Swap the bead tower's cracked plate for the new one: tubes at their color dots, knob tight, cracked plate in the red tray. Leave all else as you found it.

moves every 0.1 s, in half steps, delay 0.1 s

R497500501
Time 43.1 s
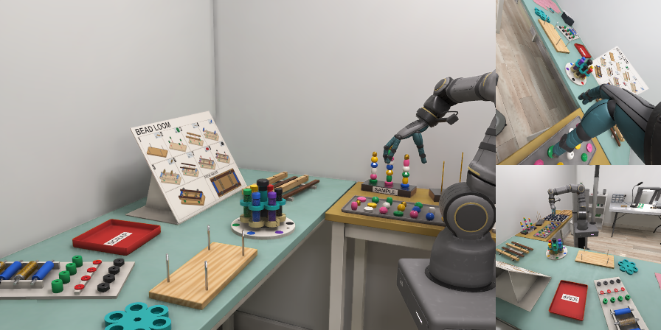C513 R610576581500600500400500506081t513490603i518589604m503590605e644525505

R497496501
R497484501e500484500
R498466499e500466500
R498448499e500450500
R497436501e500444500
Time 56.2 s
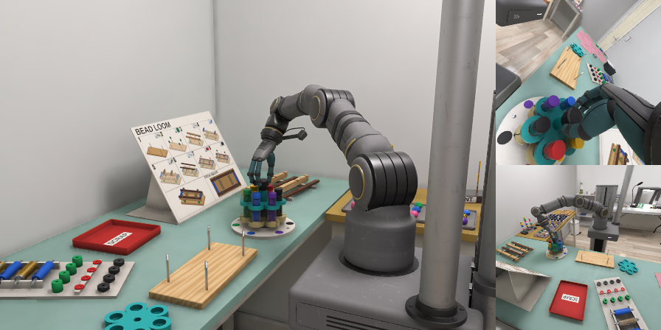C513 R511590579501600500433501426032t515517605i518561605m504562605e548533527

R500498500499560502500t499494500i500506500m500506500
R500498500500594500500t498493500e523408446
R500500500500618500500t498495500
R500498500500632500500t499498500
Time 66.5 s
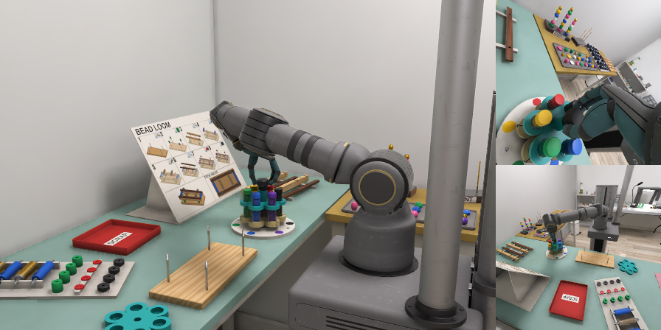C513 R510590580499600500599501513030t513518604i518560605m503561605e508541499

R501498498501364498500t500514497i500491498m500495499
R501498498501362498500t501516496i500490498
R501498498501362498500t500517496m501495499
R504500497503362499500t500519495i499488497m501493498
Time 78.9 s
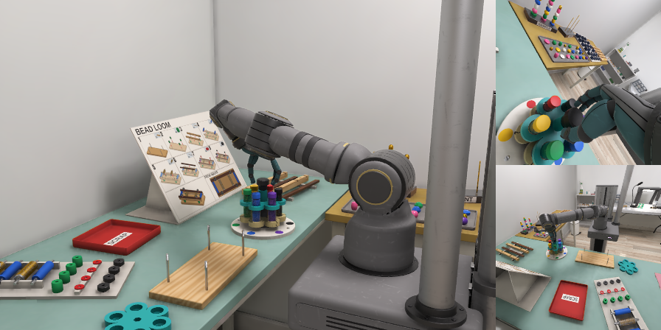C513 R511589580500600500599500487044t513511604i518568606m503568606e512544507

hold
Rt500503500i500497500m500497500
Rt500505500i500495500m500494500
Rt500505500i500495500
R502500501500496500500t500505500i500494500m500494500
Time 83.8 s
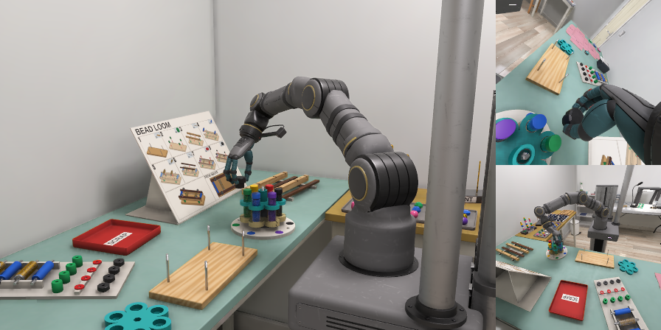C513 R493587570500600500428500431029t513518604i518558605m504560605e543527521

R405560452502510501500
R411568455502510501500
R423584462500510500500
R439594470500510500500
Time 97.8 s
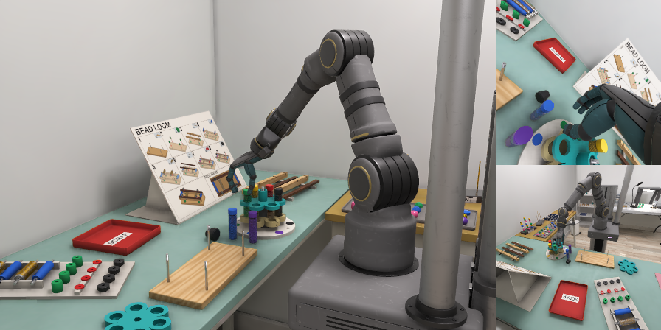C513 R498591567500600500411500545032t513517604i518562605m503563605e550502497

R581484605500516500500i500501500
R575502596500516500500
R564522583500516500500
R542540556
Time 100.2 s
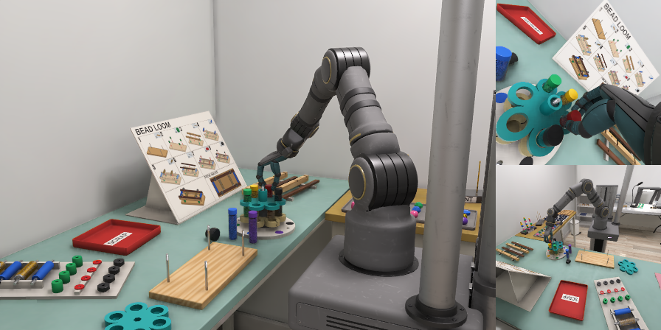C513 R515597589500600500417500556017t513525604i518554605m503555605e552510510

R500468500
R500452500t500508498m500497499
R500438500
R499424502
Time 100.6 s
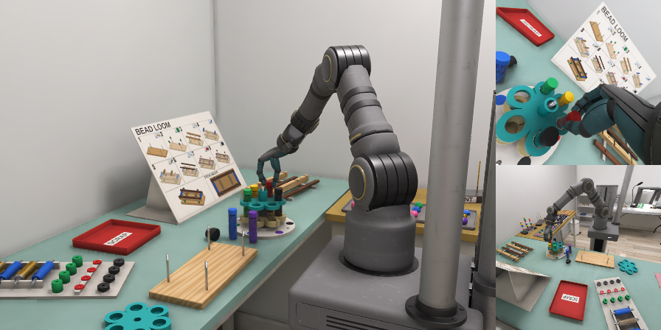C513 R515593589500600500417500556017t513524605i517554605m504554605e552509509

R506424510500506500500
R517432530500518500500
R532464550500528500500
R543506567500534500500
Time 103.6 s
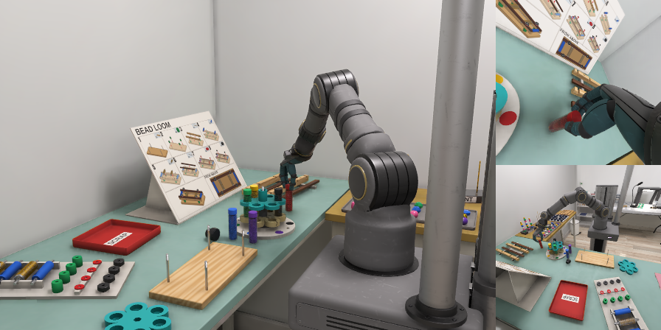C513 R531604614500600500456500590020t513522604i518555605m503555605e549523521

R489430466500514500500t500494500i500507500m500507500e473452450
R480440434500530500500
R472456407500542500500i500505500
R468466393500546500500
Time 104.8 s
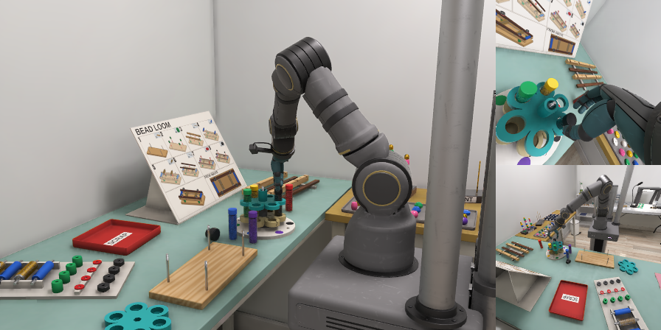C513 R521594580500600501507500600034t512516604i518563605m503563605e527508486

hold
hold
hold
Rt500505500i500495500m500495500
hold
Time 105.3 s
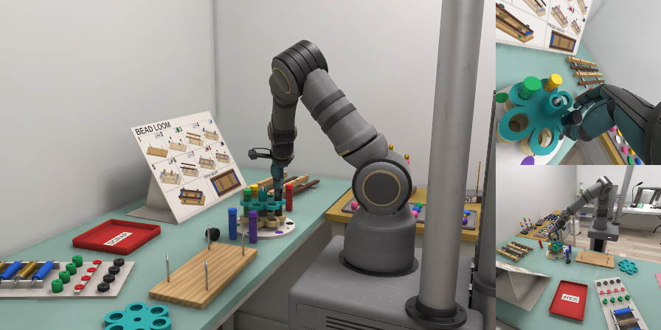C513 R521597580500600500508500600034t512516604i518563605m503563605e526509487

Rt500505500i500495500m500495500
Rt500504500i500495500m500495500
Rt500504500i500495500m500495500
Rt500502500i500498500m500499500
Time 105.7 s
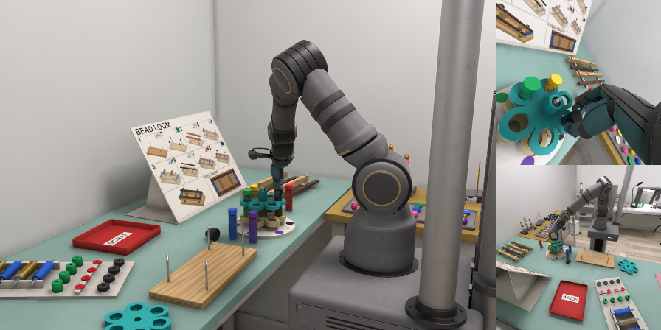C513 R521597580500600500508500600022t513522604i518556605m503557605e526509487

Rt500504499i500497499m500499499
Rt501509498i499495498m500498499
Rt501511497i499493498m500496499
hold
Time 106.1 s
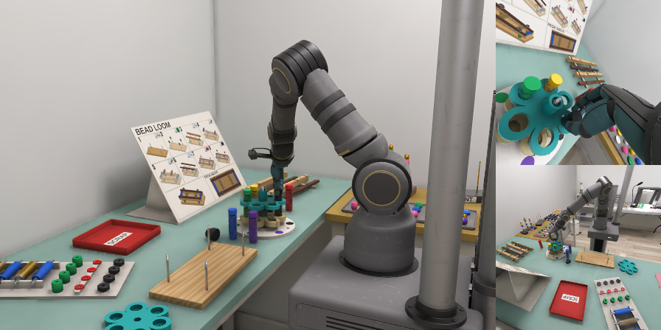C513 R521597580500600500508500600018t513524604i518554605m503555605e526509487

R500494500t501510497i500492498m500496499
R500486500t501510497
R500470500t501511497m501495498
R500452500
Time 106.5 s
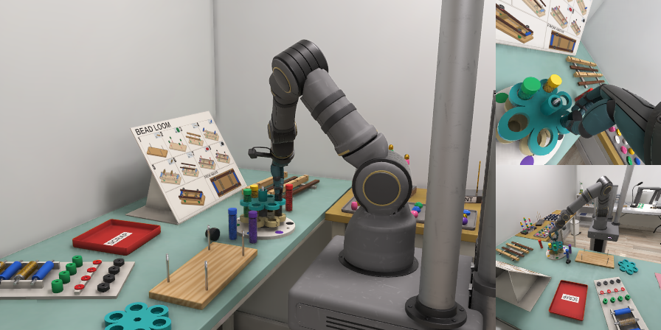C513 R521596580500600500508500600017t513525604i518553605m503555605e526509486

R499436502
R499424502t501512497i499492498
R509428521500508500500
R526444556500520500500
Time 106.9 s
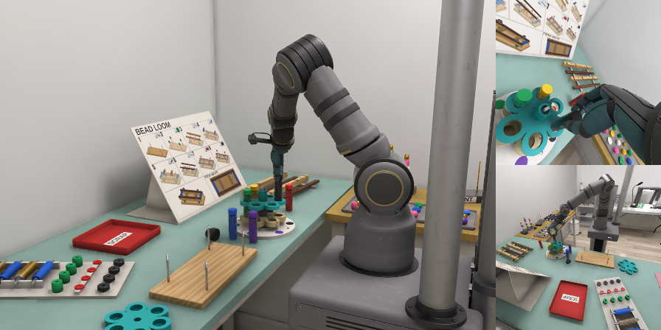C513 R521585580500600500508500600017t513525604i518553605m504554605e528506483

R542474590500534500500
R548508607498540499500t501510497i500493498m500496499
R542548594500542500500t500509497i500494498
R530588565500542500500m500497499
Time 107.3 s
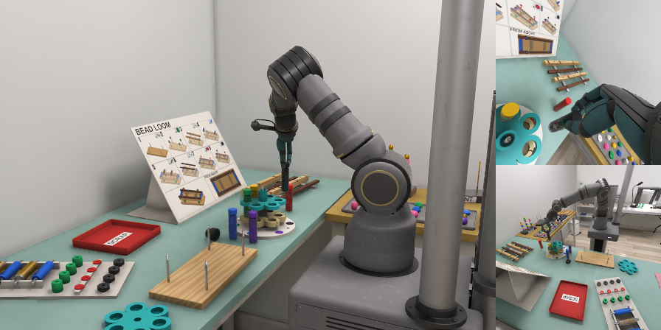C513 R527581594500600500526500596017t513525604i518553605m504555605e524511490

R516606537500544500500t500508498i500495498
R506604515500544500500t501509498e449594531
R503584504502536501500t501511497i499493498m500496498
R500556500503522499500t502512497
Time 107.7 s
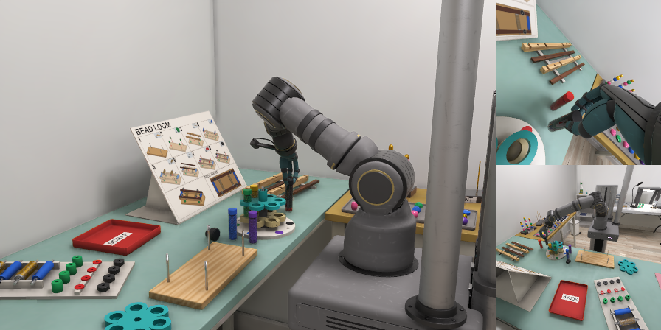C513 R530598600500600499550501587017t512524604i518553605m504555605e517526501

R500532500t502513497i499492498m500495499
hold
hold
Rt501510497i500493498m500496498
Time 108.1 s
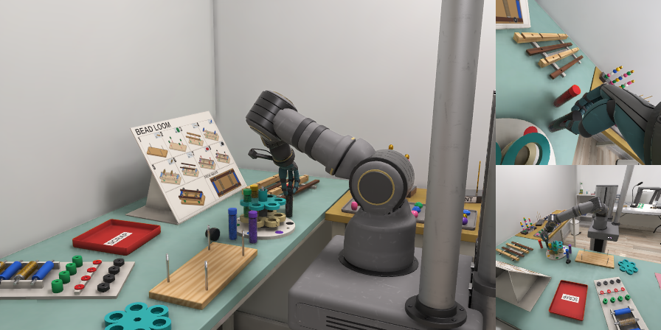C513 R530604600500600500556500583016t513525604i518553605m503554605e513533502

Rt500507498i500495499m500497499
Rt500505499i500496499m500498499
Rt500503499i500498499
Rt500501500i500499500m500499500
Rt500501500i500501500m500501500
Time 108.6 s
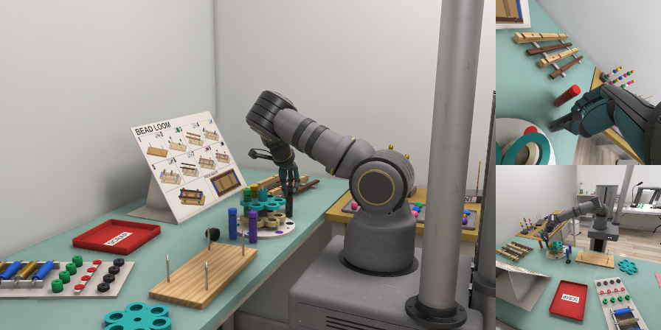C513 R530604600500600500555500583018t513523605i518553605m503554605e513533502

Rt500499500i500501500
R500496500t500499500i500502500m500502500
R500470500t500498500i500503500m500503500
R497440498t500495500i500506500m500506500
R469426485499508502500t500493500i500507500m500507500
R438430472499514502500
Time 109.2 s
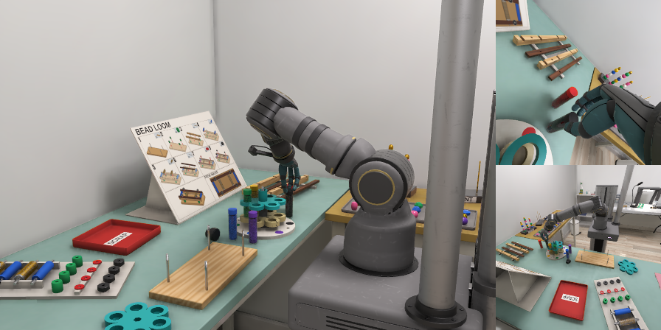C513 R530600600500600500555500583024t513521605i518557605m503558605e514531501

R406454459500520500500t500497500
R391476453500520500500
R389498452498522499500
R401512456498520499500
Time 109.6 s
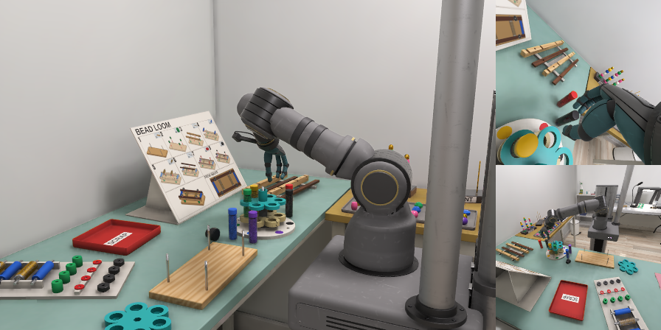C513 R517591595500600500563500578035t512516605i518563605m503563605e510532495

R432530469498516499500
R466540483500508500500
R490534494
hold
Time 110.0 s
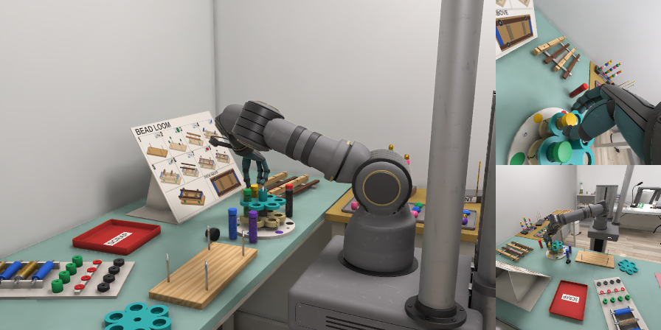C513 R504594589500600500570500571035t512516605i518563605m503563605e506538492

hold
hold
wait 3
R501498503
hold
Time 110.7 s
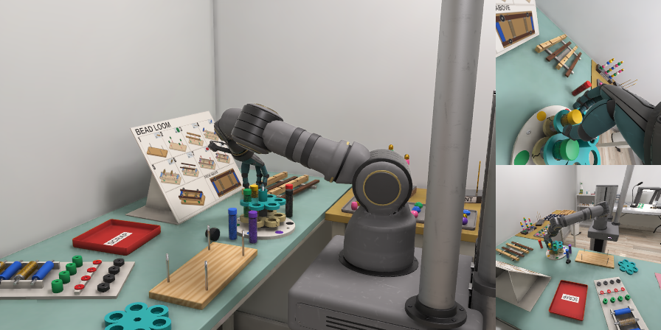C513 R504597589500600500570500571035t512516605i518563605m503563605e506538492

hold
hold
Rt500504500i499497500m500497500
Rt500507500i499494500m500495500
Rm500495500
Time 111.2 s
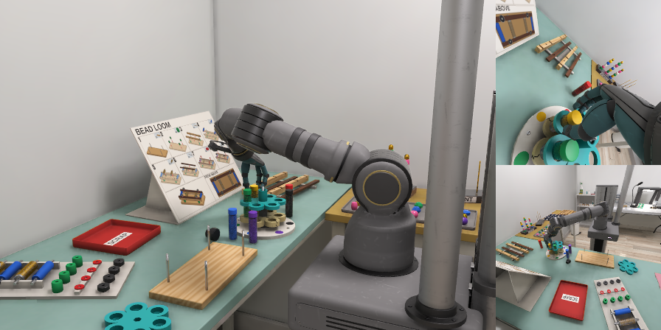C513 R504597589500600500570500571032t512517605i518561606m503562605e506538493

Rt500506500i500494500m500495500
Rt500504500i500496500m500495500
Rt500503499i500497499m500499499
Rt501507498i500495498m500498499
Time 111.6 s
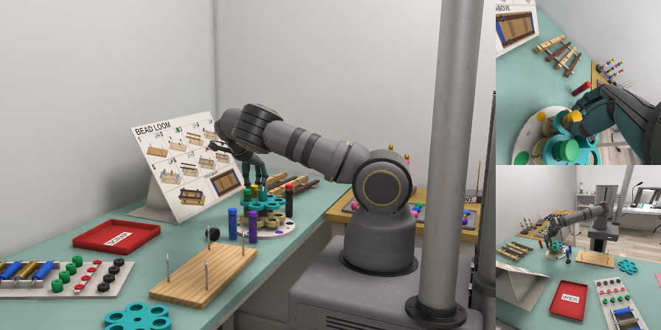C513 R504597589500600500570500571020t513523605i517555606m503556605e506538493

Rt501509497i500494498m500498499
hold
R500490500i500494499
R500478500
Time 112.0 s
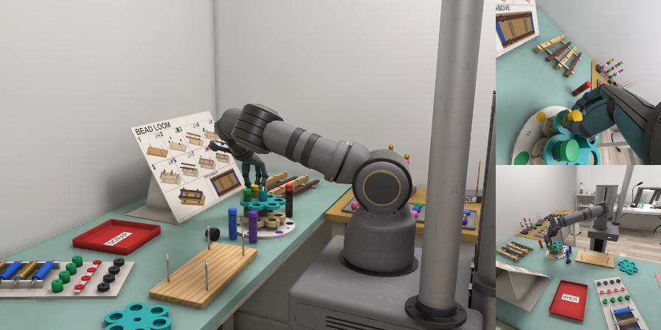C513 R504597589500600500570500571017t513525604i518555605m503556605e506538493

R502460501t500508498i500493498m501497499
R502444501
R502428501t501510498i499492498
R504422505500498500500t501511497m500496499e511476504
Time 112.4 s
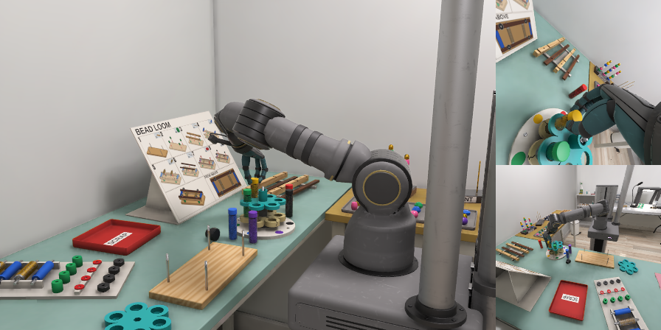C513 R504590589500600500570500571017t512525604i518554605m504556605e507536492

R524434536500490500500t502512497i499492498
R545458571500480500500t502513496i499491497m500495498
R564490599500474500500t502512496
R566522603500470500500t501511497i500492498m500496499
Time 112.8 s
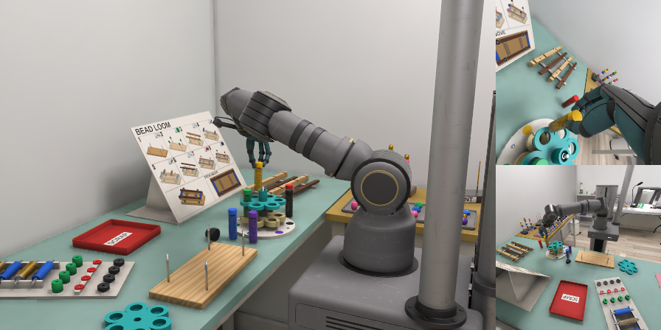C513 R508580596500600500565500576016t513525604i518554605m503555605e510533496

R551564581500468500500
R534598553502468501500t501512497
R515608527502468501500
R506598510502470501500t501510498i499493498
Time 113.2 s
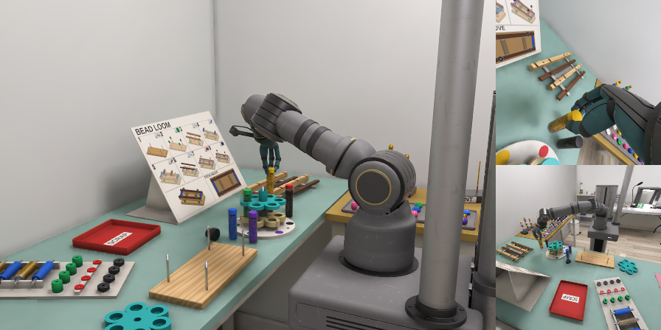C513 R517591609500600499550501586016t513525604i518554606m503555605e516535507

R502572501500478500500t501508498i499494498m500497499
R500546500t501506499i499495499m500498499
R500522500t501504499i500497499
R500510500t501503499m500499499
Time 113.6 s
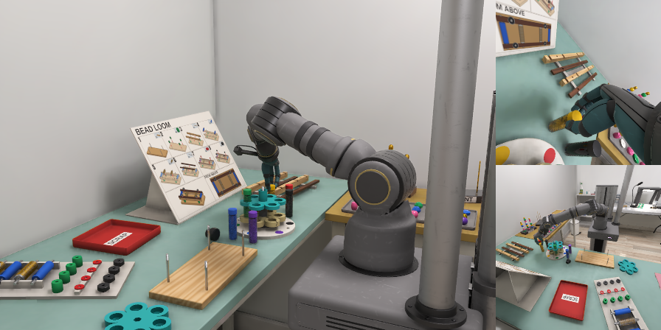C513 R517603609500600499540501592017t513525605i518554606m503555605e516537508

Rt500503499i500498499
Rt500503499
Rt500506499i499497499
Rt501510497i499494498m501497499
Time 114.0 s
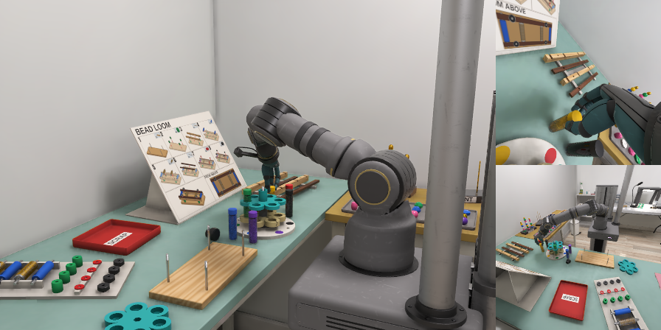C513 R517603609500600499540500592018t513524604i518554605m503555605e516538508

Rt501514496i499492498m501496499
Rt501510497i500494498m500497499
Rt500503500i500498500m500499500
Rt500499500i500501500m499501500
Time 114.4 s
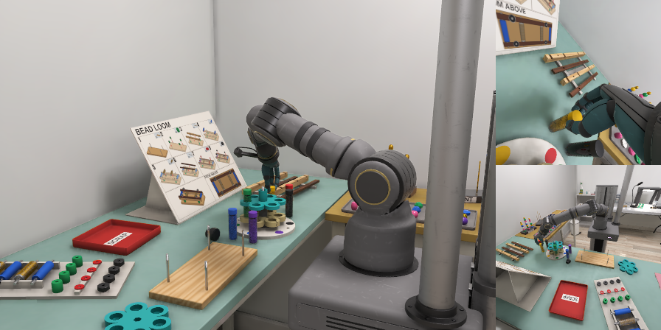C513 R517604609500600499540500592017t513525604i518554605m503555605e516538508

Rt500498500i500502500m500502500
R500494500t500497500i500502500m500502500
R500468500t500497500i500503500m500503500
R497440496502498501500t500494500i500506500m500506500e499478486
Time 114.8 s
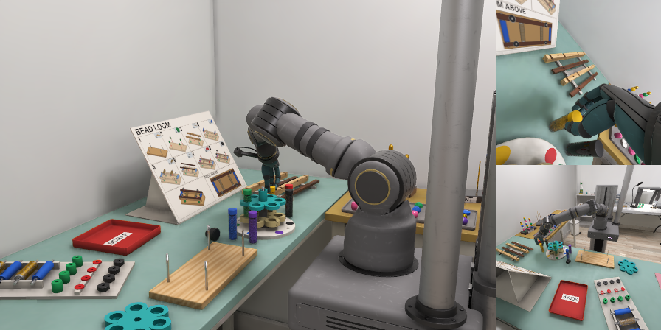C513 R517603609500600499540501592022t513522604i518556605m503557605e516537508

R488428480502486501500t500494500i500507500e499456470
R477436460500470500500i500505500e501436453
R467454440500460500500
R460474428500454500500
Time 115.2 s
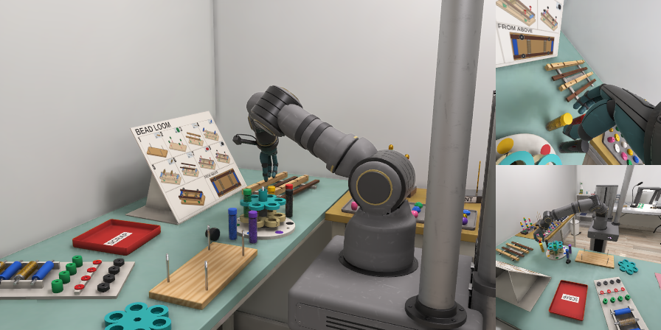C513 R515592606500600500531500595033t512517604i518563605m503562605e516531504

R455488420501454498500
R453494419501454498500
R452498418498454499500
R453502419498454499500
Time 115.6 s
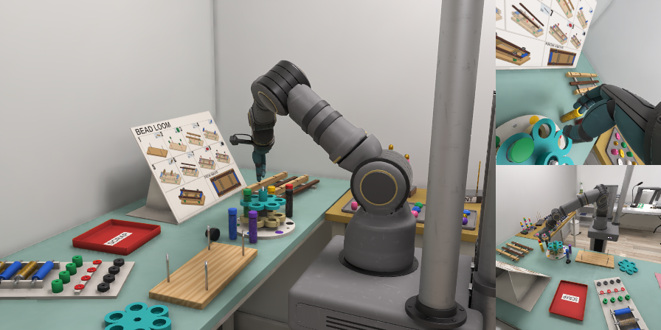C513 R507590592500600501504499600034t512516604i518563605m503563605e519518494

R457508426498452499500
R461514435500456500500
R474528456500468500500
R488538477
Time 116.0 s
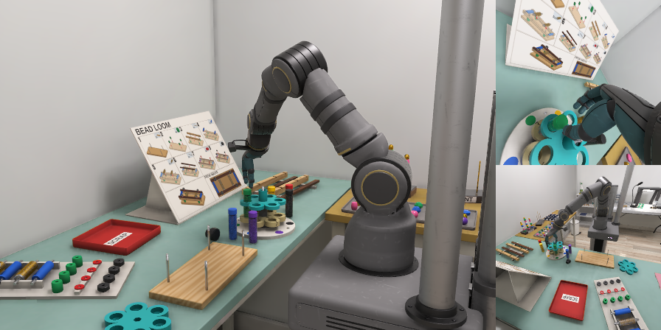C513 R500592580500600501478500597034t512516604i518563605m503563605e526509488

R497534494
hold
hold
hold
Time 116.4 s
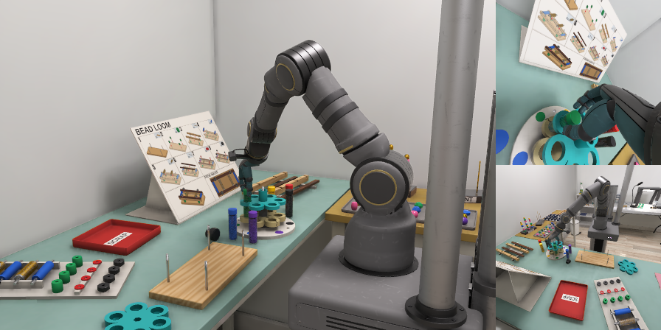C513 R499596578500600501473500596034t512516604i518563605m503563605e527508490

hold
Rt500506500i500495500m500496500
hold
Ri500495500m500496500
Rt500505500i500495500m500496500
Rt500504500i500495500m500496500
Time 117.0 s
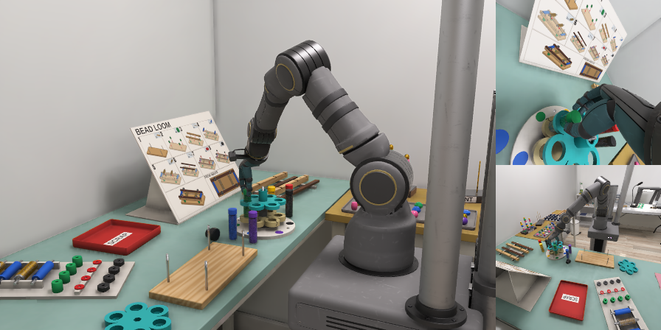C513 R499597578500600500473500596025t513521605i518558605m503559605e527509490

Rm500496500
Rt500502499i500498499m501500500
Rt501507498i500496499m501500500
Rt501511497i500493498m500499499
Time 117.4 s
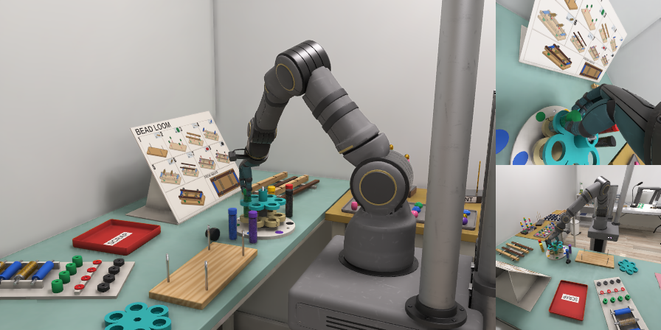C513 R499596578500600500473500596019t513523605i518555606m503555605e527508490

Rt501511497
R500494500t501511497i499491497m500497499
R500486500m500496499
R500470500t501511497
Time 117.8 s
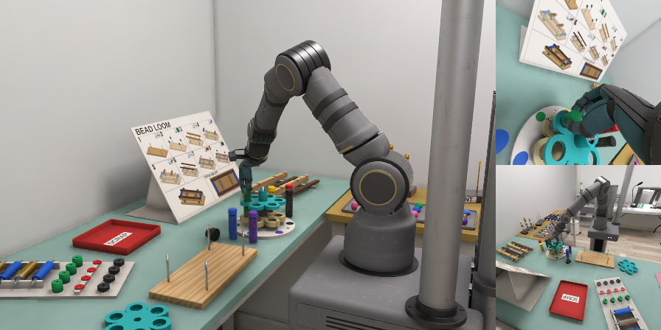C513 R499596578500600500473500596017t513525604i518555605m503556605e527508490

R500452500
R499436502
R500424500t501512496
R482428513500502500500
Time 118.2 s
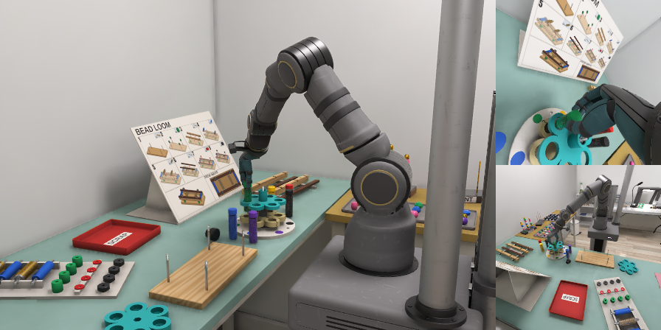C513 R499590578500600500473500596017t512525604i517554605m503555605e529507487

R450444532500506500500
R420476549498510499500
R407512556500512500500
R418552548500514500500
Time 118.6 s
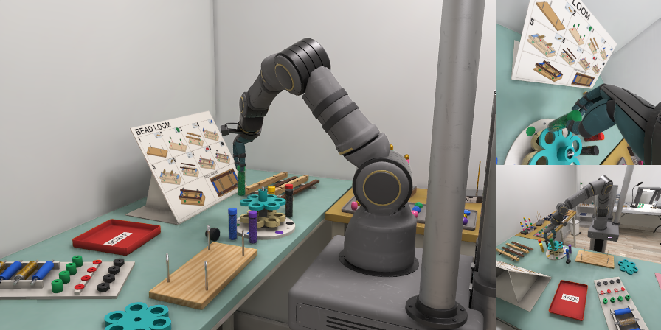C513 R493580583500600500476500597017t512525604i517554605m503555605e525509487

R446588532499514502500
R471604518499514502500
R489602508501514503500
R496580503502510501500
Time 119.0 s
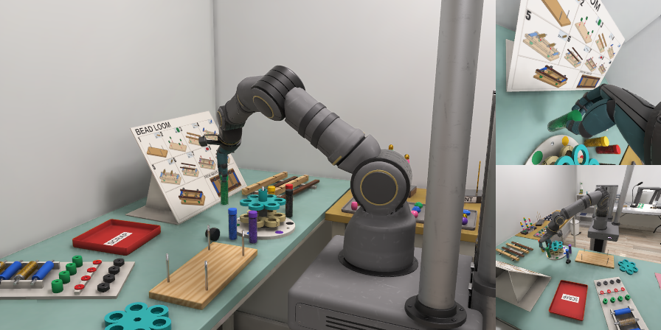C513 R482592589500600499484501599017t512525604i517554605m503555605e515522493

R500554500
R500530500
R501514498500502500500
hold
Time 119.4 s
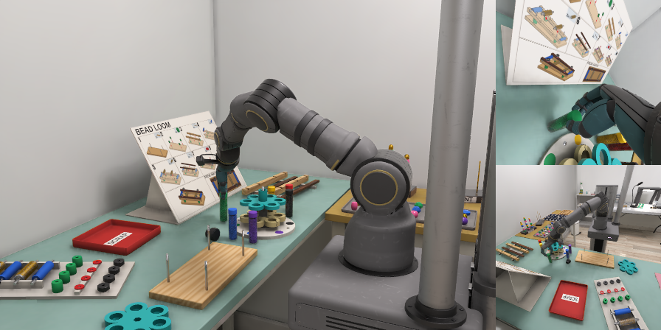C513 R482603589500600500488500599017t512525604i517554605m503555605e512528495

hold
hold
Rt501509498i500493498m500498499
Rt500503500i500498500m500499500
Rt500499500i500501500m500501500
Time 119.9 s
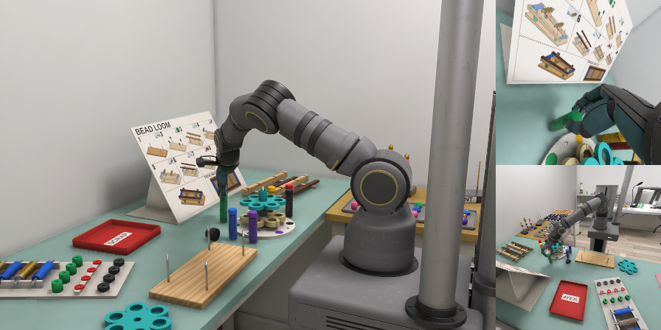C513 R482603589500600500489500599017t512525604i517554605m503555605e512528495

R501496503t500499500i500502500m500502500
R501470503t500499500i500502500m500502500e500494491
R507442499t500498500i500502500m500503500
R537430486t500494500i500505500m500506500
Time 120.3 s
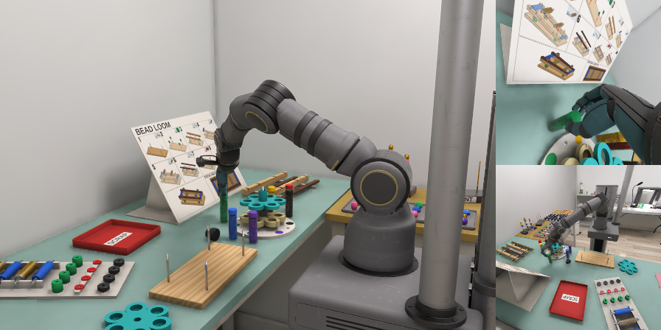C513 R482602589500600500489500599021t512523604i518556605m503557605e512528494

R574440475t501492500i500507500m500507500
R603458463t501493500
R615472461i500504500
R615484461
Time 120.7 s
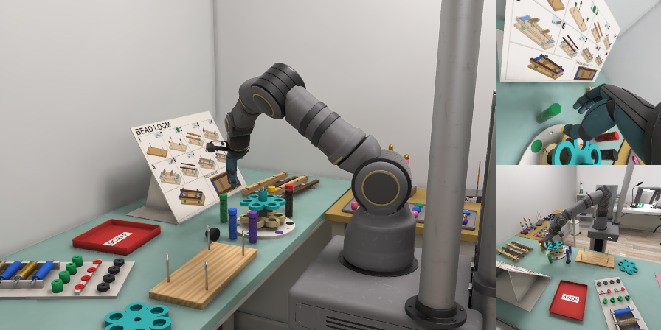C513 R491592586500600500489500599034t512517604i518563605m503563605e517518490

R604498464
R574520475t500499500
R537540486
R512546495
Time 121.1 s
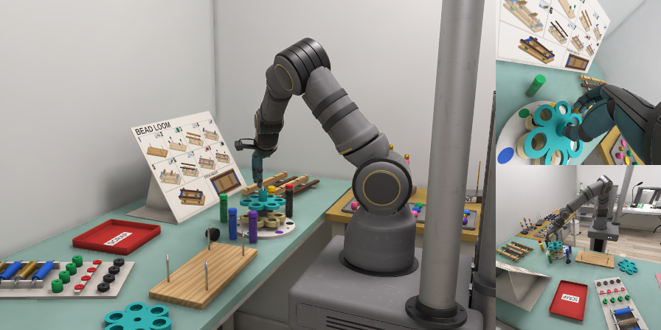C513 R509591580500600500489500599037t513515604i518564605m503564605e527507486

R501540498
R500526500
hold
hold
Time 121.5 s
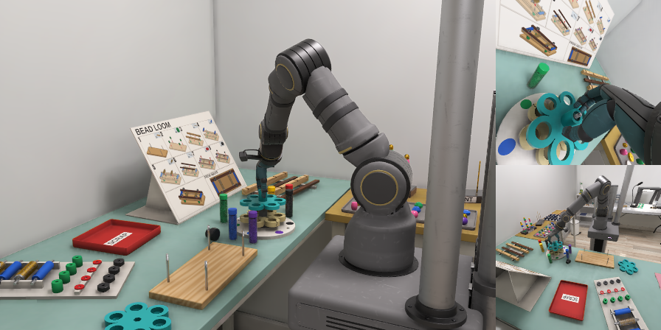C513 R510598579500600500489500599037t513514604i518564605m503564605e527508489

hold
hold
Rt500506500i500495500m500495500
Rt500511500i500489500m500490500
Rt500503500i500498500m501500500
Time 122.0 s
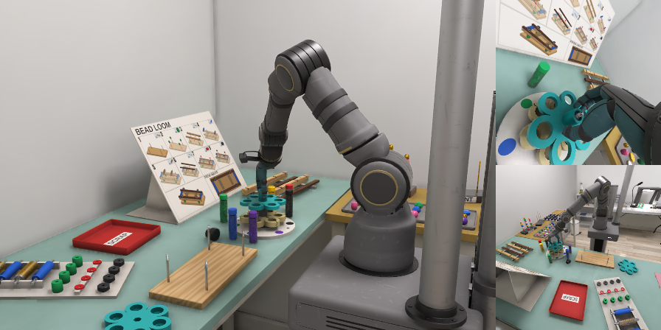C513 R510598579500600500489500599033t513517604i518562605m503562605e527508489

Rt501508499i500495499m501498500
Rt500502500i500496500m500497500
Rt500503500m500496500
Rt500497500i500501500m500496500
